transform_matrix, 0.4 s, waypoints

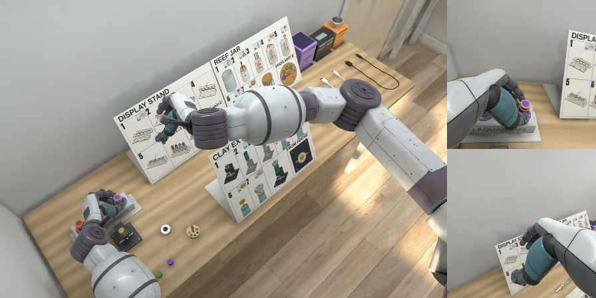R 915 -130 388, 55 26 -79, 52 -85 8, 68, tips 21 14 153, 30 102 154, 5 102 154. L 1034 57 68, -1 -65 -76, -100 8 -5, 26, tips 21 -34 153, 30 -80 155, 6 -80 154. Base. Camera 422 292 1185, 31 -46 -83, -84 -55 0
right matrix: 0.651 0.522 0.551 0.915 0.461 -0.849 0.260 -0.130 0.603 0.084 -0.793 0.388; gripper: 0.068; thumb: 0.021 0.014 0.153; index: 0.030 0.102 0.154; middle: 0.005 0.102 0.154
left matrix: -0.091 -0.996 -0.012 1.034 -0.753 0.077 -0.654 0.057 0.652 -0.050 -0.756 0.068; gripper: 0.026; thumb: 0.021 -0.034 0.153; index: 0.030 -0.080 0.155; middle: 0.006 -0.080 0.154
base: 0.000 0.000 0.000

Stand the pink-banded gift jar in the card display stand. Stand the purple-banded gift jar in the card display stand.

right matrix: 0.651 0.522 0.551 0.914 0.461 -0.849 0.260 -0.130 0.603 0.084 -0.793 0.389
left matrix: -0.092 -0.996 -0.011 1.034 -0.752 0.077 -0.654 0.062 0.652 -0.052 -0.756 0.102; gripper: 0.050; thumb: 0.021 -0.022 0.153; index: 0.030 -0.094 0.155; middle: 0.006 -0.094 0.155
